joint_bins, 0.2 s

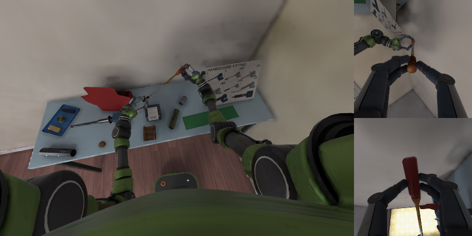R joints 6 28 46 143 -69 46, 785 -137 337, 78 62 -3, -2 -3 -100, 19, tips 0 -18 144, 12 18 146, -12 18 146. L joints 7 -10 99 123 -22 139, 584 128 320, 62 -78 4, 75 62 24, 11, tips 0 14 145, 12 -14 147, -12 -14 147. Torso joints 835. Base. Camera 99 -8 961, 46 -6 -88, -12 -99 0

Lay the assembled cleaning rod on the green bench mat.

128 128 128 128 128 128 8 128 128 128 128 128 128 128 128 128 128 128 127 133 126 120 9 128 128 128 128 128 128 128 130 128 128 128 128 128
